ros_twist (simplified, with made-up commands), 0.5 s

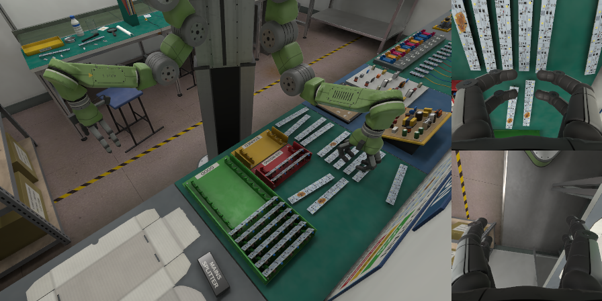R 277 -475 153, 0 0 -100, 67 74 0, 126, tips 18 -74 147, 18 74 147, -18 74 147, -18 -74 147. L 414 426 66, 1 0 -100, 81 59 1, 28, tips 18 22 131, 18 -22 131, -18 -22 131, -18 22 131. Base. Camera 914 -38 736, -67 1 -74, 7 100 -4

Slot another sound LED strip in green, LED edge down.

right_twist: {linear: {x: 0.000, y: 0.000, z: 0.000}, angular: {x: 0.00, y: 0.00, z: 0.00}}
right_gripper: {position: 0.126}
right_thumb: {thumb_x: 0.000, thumb_y: 0.000, thumb_z: 0.000}
right_index: {index_x: 0.000, index_y: 0.000, index_z: 0.000}
right_middle: {middle_x: 0.000, middle_y: 0.000, middle_z: 0.000}
right_ring: {ring_x: 0.000, ring_y: 0.000, ring_z: 0.000}
left_twist: {linear: {x: -0.047, y: 0.136, z: -0.033}, angular: {x: -0.01, y: 0.01, z: 0.00}}
left_gripper: {position: 0.028}
left_thumb: {thumb_x: 0.000, thumb_y: 0.000, thumb_z: 0.000}
left_index: {index_x: 0.000, index_y: 0.000, index_z: 0.000}
left_middle: {middle_x: 0.000, middle_y: 0.000, middle_z: 0.000}
left_ring: {ring_x: 0.000, ring_y: 0.000, ring_z: 0.000}
cmd_vel: {linear: {x: 0.000, y: 0.000}, angular: {z: 0.000}}
